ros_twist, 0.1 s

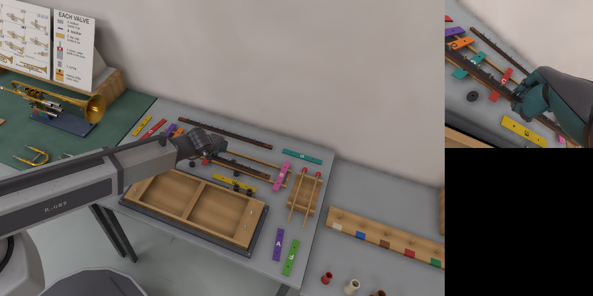R 746 -53 84, 1 0 -100, 95 30 1, 11, tips 15 35 121, 24 61 123, 6 61 123, -8 29 64, -17 31 56. Base. Camera 228 -579 1000, 48 44 -76, 68 -73 1

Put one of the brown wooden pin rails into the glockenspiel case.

twist: {linear: {x: -0.194, y: -0.069, z: 0.008}, angular: {x: -0.02, y: -0.01, z: -0.08}}
gripper: {position: 0.000}
thumb: {thumb_x: 0.000, thumb_y: 0.000, thumb_z: 0.000}
index: {index_x: 0.000, index_y: 0.000, index_z: 0.000}
middle: {middle_x: 0.000, middle_y: 0.000, middle_z: 0.000}
ring: {ring_x: 0.000, ring_y: 0.000, ring_z: 0.000}
little: {little_x: 0.000, little_y: 0.000, little_z: 0.000}
cmd_vel: {linear: {x: 0.000, y: 0.000}, angular: {z: 0.00}}
